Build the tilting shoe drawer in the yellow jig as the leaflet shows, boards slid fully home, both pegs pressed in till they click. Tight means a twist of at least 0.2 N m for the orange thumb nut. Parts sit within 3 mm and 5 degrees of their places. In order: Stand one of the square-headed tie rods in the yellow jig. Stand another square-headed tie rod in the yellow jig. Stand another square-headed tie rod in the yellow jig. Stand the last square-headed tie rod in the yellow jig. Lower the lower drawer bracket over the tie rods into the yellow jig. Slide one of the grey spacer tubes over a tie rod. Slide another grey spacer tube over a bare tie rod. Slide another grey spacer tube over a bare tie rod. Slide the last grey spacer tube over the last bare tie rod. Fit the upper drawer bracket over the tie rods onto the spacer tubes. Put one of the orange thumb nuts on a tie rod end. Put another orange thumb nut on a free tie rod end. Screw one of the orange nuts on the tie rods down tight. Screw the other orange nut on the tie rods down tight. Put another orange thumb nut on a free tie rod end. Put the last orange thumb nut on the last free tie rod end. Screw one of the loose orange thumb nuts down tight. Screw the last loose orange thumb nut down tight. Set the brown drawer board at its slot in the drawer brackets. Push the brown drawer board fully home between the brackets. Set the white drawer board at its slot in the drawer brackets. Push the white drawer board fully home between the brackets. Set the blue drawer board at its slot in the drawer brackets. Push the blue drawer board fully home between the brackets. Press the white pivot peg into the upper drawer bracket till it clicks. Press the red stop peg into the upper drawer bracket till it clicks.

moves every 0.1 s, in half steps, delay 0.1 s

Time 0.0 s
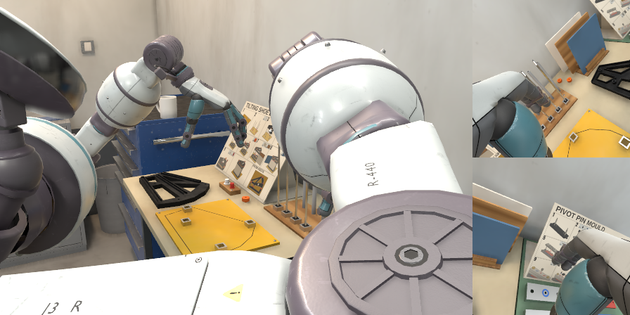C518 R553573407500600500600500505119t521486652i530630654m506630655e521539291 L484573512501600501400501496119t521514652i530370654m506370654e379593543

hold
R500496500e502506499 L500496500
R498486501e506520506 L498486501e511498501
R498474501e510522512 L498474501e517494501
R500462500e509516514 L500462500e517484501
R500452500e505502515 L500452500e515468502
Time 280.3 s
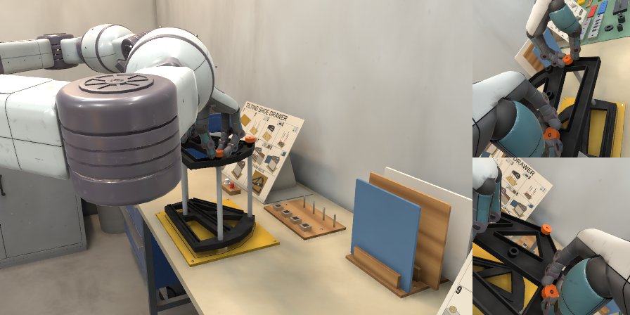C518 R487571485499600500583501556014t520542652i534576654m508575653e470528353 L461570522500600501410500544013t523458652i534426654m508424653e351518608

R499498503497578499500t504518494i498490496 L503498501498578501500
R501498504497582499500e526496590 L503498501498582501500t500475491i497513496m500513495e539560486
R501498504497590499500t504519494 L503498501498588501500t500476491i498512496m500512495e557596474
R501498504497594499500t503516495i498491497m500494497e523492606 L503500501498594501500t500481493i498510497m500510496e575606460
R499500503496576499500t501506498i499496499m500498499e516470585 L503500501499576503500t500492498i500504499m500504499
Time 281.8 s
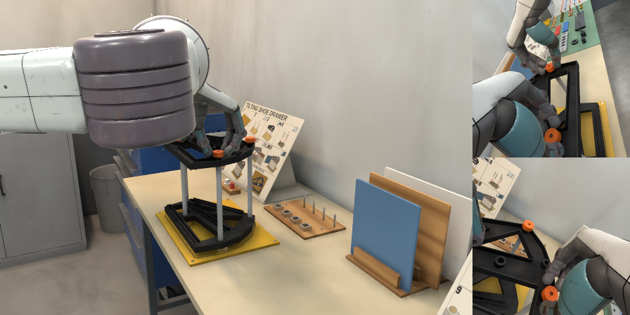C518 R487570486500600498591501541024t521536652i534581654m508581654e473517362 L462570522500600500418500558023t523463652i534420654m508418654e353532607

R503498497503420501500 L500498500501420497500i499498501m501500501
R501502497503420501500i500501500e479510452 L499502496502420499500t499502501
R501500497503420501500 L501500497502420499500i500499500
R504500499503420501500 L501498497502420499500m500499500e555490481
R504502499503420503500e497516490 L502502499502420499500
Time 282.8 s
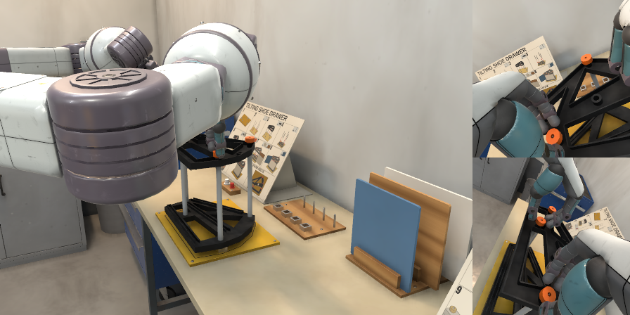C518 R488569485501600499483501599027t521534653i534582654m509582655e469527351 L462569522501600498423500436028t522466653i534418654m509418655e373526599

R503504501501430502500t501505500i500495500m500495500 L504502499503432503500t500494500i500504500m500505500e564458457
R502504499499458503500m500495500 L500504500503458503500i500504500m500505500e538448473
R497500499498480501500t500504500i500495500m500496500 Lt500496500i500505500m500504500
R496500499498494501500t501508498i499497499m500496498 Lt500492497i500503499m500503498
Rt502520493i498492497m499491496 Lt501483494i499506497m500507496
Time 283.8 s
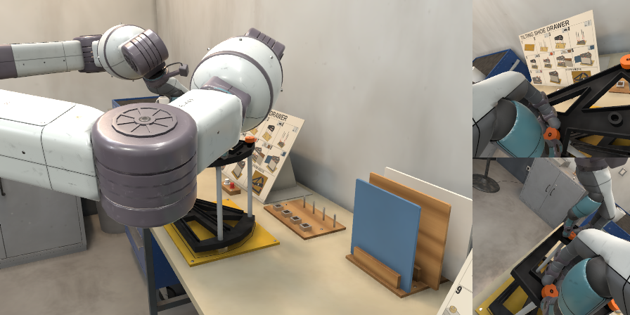C518 R488571485500600499437500578014t521542652i534577654m508576654e473539365 L462571522500600500464500407014t522458652i533424653m508423653e387520590

Rt504528489
Rt504527490i498486496m500487495
Rt503525491i498487496m500489495
Rt503524491i498488496
R497498499t503520493i498490497m500491496
R497498499500508500500t502518494i498492497m500492497 L500498500500508500500e493480504
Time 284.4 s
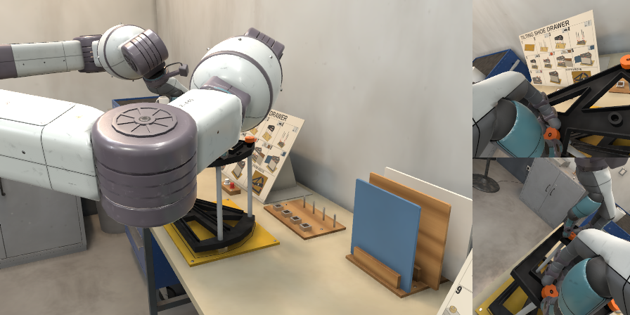C518 R488571485500600499437500578014t521541652i534576654m508575654e473539365 L462571522500600500464500407014t522459652i534424654m508424653e387520590

R498498501500520500500t502517495m500493497 L500496500499520498500t501479493e482458510
R496498501500546500500t502516495 L498496501499544498500t501476491i498510496m500511495e460458525
R496498499500572500500t503517495e480480437 L496498501500570500500t501475491i498511496m500512495
R496498499499588498500t504519494m500492497 L496498501500588500500t501472489i498513495m500513494
R496498499501590497500t504521493i499491497m500491496e478470438 L496498501497592499500e408520554
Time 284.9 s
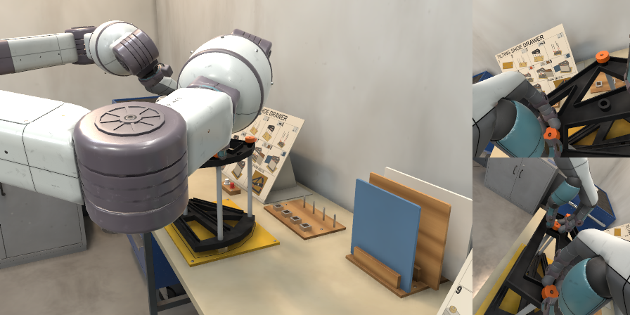C518 R488571485500600499469501595015t520541653i533576654m508576654e471537358 L462570522500600501433500425013t523458652i533425654m508424653e380513595

R496500501502588499500m500490496 L499498503497590499500
R498498501502586499500e489468464 L499498503497586499500
R498498501502584499500t505521493 L501498502497584499500
R496498501501584497500 L499498503497584499500t501474490i498511496m500512495e429508528
R497498503501582497500 L501498502496582499500
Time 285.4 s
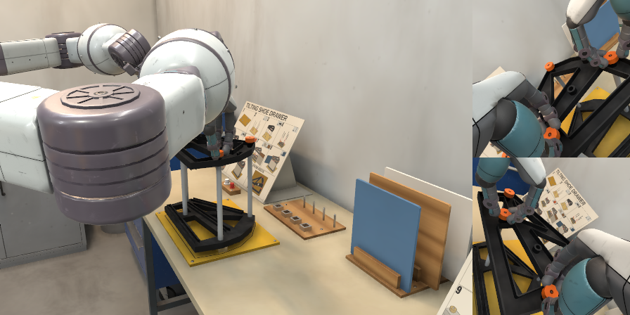C518 R487571485499600499541501591014t520541652i534576654m509575654e468530348 L462571522500600501400500491013t523458652i534425653m508424653e359517605

R499498503501580497500e515488535 L501496504496580499500
R499498503499578498500 L501498502496578499500t500475490
R499498503499578498500 L501498502497578499500
R499498504497578499500 L502498499498578501500e508512498
R499498504497578499500t505520493m499491496 L502498499498578501500t500476491e521524493
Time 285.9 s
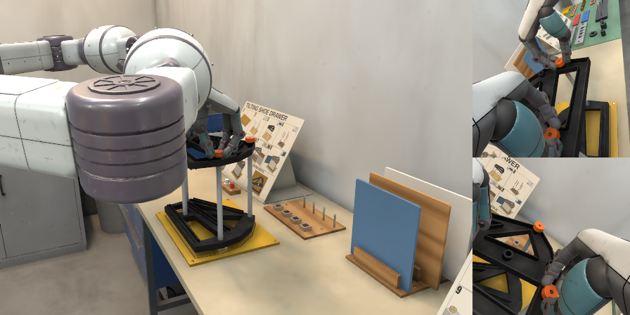C518 R487571485499600500590500544014t520541652i534576654m509575654e471529356 L461571523501600501417500555013t523458652i534425653m508424653e350520609

R499498503497582499500e526494590 L502498499498580501500e539560486
R499498503497590499500 L502498499499588503500e561600473
R501498504497594499500t504516495i498492498m500493497e522488604 L502498499499594503500t499481493i498509497m500509496e577604459
R501498504497576499500t501506498i499497499m500497499e516462585 L502498499499578503500t500493498i499503499m500504499
R501496502497548499500t500499500i500499500m500501500e509438550 L501498497499550503500t500501500i500499500m500499500
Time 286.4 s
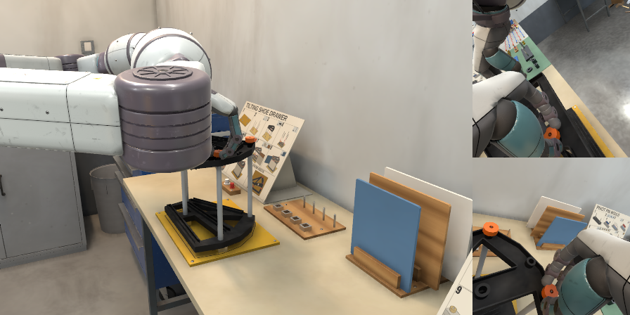C518 R487571486499600501596501473014t521541652i534576654m508575654e477528377 L462571523501600500475500597014t523458652i534425654m508424653e361536604

R497494499497514499500i500501500e502430514 L499496496501514502500
R497492497497486499500t501500500m500501500e496436489 L497494497501486502500t499500500m500499500
R497492499500450500500t501500500i500501500m500501500e489458453 L497492499502450499500t499500500i500499500m500499500
R499494498500424500500t500498500i500502500m500503500e483482417 L497496499500424500500t500501500i500498500m500497500e439474532
R499496496501410502500t500497500i500503500m500503500 L497496499500410500500t500502500i500497500m500497500
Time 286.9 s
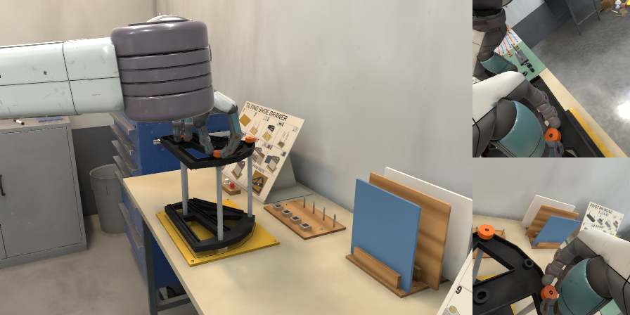C518 R487570486500600499598500481019t521539653i534578654m508578654e477514380 L462570523500600501466499594019t522461653i534422654m508421654e363538603

R499498496503410501500m500503500e475522401 L497496497499410498500t500502499i500497500
R501500497503412501500i500501500 L499500496499412498500m500500499
R501502497503414501500t500498500 L499502498499416498500t500502500m501500500e476466510
R503500497503418501500m501501500 L502500499499418498500t499502501m501499501
R503498497504420501500t501498500i499501500 L500498500501420497500t499502501i500500501
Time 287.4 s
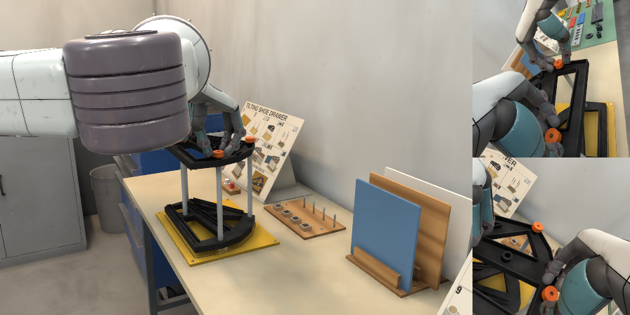C518 R487570486500600498584501554025t520536653i534581654m508581654e472517358 L462569522500600500411500546024t522464652i534419654m509419654e352531608

R501500497504420501500e478512448 L499502496502420499500i500499501e523490495
R502500499503420501500 L501498497502420499500t500501500
R504500499503420501500 L501500497502420499500
R504502499501420504500 L502502499502420499500
R504500499501420504500 L502502499502420499500e575492466
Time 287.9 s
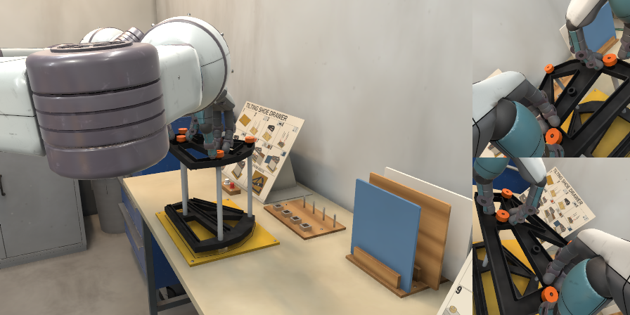C518 R487570485501600499531501595027t521534653i533582654m509582654e468519347 L462569522500600499402500480027t521466653i534418655m509418655e358527606

R503500501501420502500e512536524 L501500497503420501500
R503500501501416502500e518570543 L501500497503416501500
R502502499501408502500e522602569 L502500499503408501500
R502506499501410504500t500501500i500499500m500498500e521592581 L504504499503410501500t500498500i500503500m500503500e591488442
R503508501499432503500t500504500i500496500m500495500 L504506499503432503500t500496500i500506500m500505500e567462454
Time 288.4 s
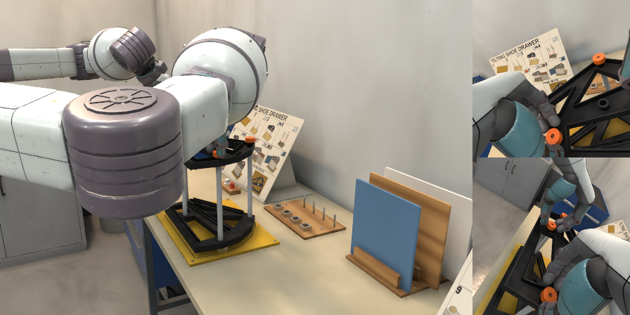C518 R487570485501600500459501591027t521534653i533582654m509582654e471532355 L462569522502600498441500419027t521466653i534418655m509418655e377527597

R501504502499462503500 L502504499505462503500t500496500i500506500m500505500e539444471
R496502499498494501500i500496500m500495500 L496500499503494501500t500496500m500504500e508440491
R496500499498524501500t500502500i500496500 L494498500503524501500t501494499i499504499m500503499e479446513
R497500499497558499500t501506499i500497499m500497499e484486448 L496498501500558500500t501483495i498508497m499508496e446464536
R497500499500584500500t502518494i499493497m499492496e478474431 L498500501500582500500t502474490i498512495m499513493
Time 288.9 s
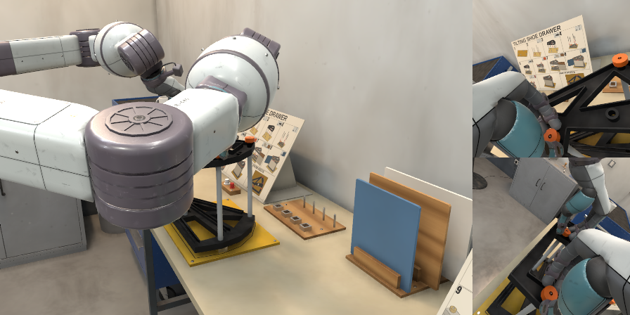C518 R488571485500600499448501586019t521537653i533576654m509576655e472538362 L462570522500600500451501413017t522462653i534425655m509423655e384515592

R497500499502592499500t504529489i498488495m499487493 L496500501498592501500t501474490i498512495m499514493e410518555
R496498499502590499500t504529489i498487495m499487494 L494498502498590501500t501472489i498514495m499515493
R498498501501586497500i498486495m499486494 L497498503497588499500t501472489i498515495m499516494
R498498501501584497500e493470477 L499498504497584499500e414512540
R498498501501582497500 L499498503497582499500t501473490i497513495m500515494
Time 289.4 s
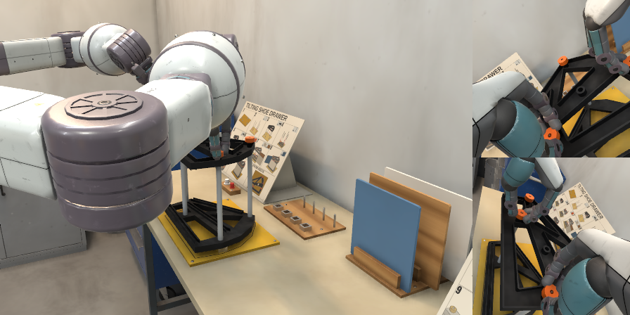C518 R488571485500600498514502599013t521542652i534576653m508575653e468533349 L462571522499600501407500463013t523459652i534427654m508424654e365517603

R498498501502582499500t504528489 L499498503497582499500t500476491i497511496m500513494
R499498503502580499500 L501498504496580499500t499480493i498509497m501510495e451506517
R499498503499578498500 L501498504496578499500t499483495i499507498m501509497
R499498503499578498500t504527490e522488552 L501498504497578499500t498486496i499506498m500507497
R499498503499578498500 L501498502497578499500t498488496i499505498
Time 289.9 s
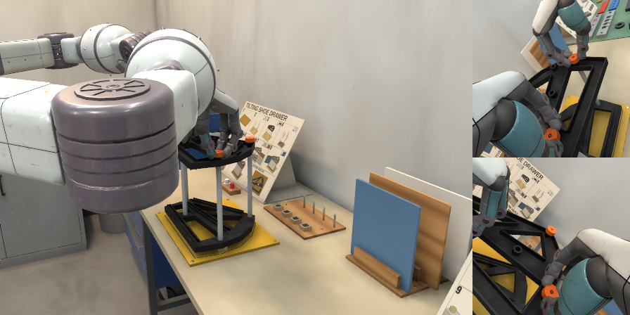C518 R487571485499600500578501563013t521542652i534575653m508575653e470529352 L462571522500600501407500536014t523460653i534427654m509424655e352518608

R501496504499578498500 L501498502498578501500t498490497i499504499m500506498
R501498504497578499500t504525491i497487496m500488495 L503498501498578501500t498489497i499505499m500507497e525542492
R501498502497584499500t504524491 L503498501498584501500t498486496i499506498m500509496e545578482
R501498502497594499500e525498607 L503500501499592503500e567608466
R499498504497590499500t502515495i499492497m500493497e521476600 L503500501499590503500t499491498i499503499m500505498e575592460
